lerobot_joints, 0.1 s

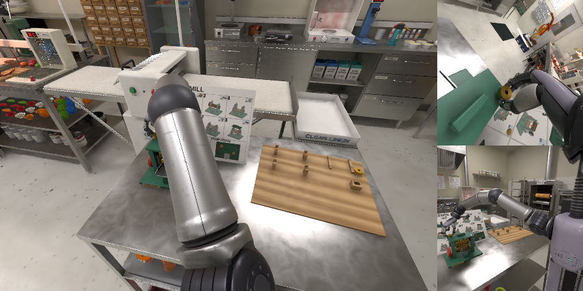R joints 139 43 -55 57 56 -64 -92, 408 -607 161, 1 1 -100, 100 9 1, 23, tips 12 23 104, 20 60 105, 5 58 104, -8 34 55. Torso joints 715. Base. Head -78 40. Camera 68 -87 597, 16 -75 -65, -98 -21 0
{"j1.pos": 139.4, "j2.pos": 42.6, "j3.pos": -54.7, "j4.pos": 57.5, "j5.pos": 55.5, "j6.pos": -64.0, "j7.pos": -92.1, "grip.pos": 29, "thumb_x.pos": 11.8, "thumb_y.pos": 23.3, "thumb_z.pos": 103.9, "index_x.pos": 19.6, "index_y.pos": 60.2, "index_z.pos": 104.9, "middle_x.pos": 5.3, "middle_y.pos": 57.7, "middle_z.pos": 104.2, "ring_x.pos": -8.3, "ring_y.pos": 33.7, "ring_z.pos": 54.9, "t1.pos": 714.5, "forward.pos": 0.0, "left.pos": 0.0, "turn_left.pos": 0.0, "pan.pos": -77.9, "tilt.pos": 40.0}

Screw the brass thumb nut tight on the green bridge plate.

{"j1.pos": 139.9, "j2.pos": 28.8, "j3.pos": -60.1, "j4.pos": 77.0, "j5.pos": 66.0, "j6.pos": -42.6, "j7.pos": -72.7, "grip.pos": 5, "thumb_x.pos": 17.9, "thumb_y.pos": 59.3, "thumb_z.pos": 84.9, "index_x.pos": 17.6, "index_y.pos": 41.2, "index_z.pos": 98.9, "middle_x.pos": 4.4, "middle_y.pos": 40.7, "middle_z.pos": 97.2, "ring_x.pos": -8.3, "ring_y.pos": 33.8, "ring_z.pos": 52.0, "t1.pos": 713.7, "forward.pos": 0.1, "left.pos": 0.0, "turn_left.pos": 0.0, "pan.pos": -77.9, "tilt.pos": 40.0}
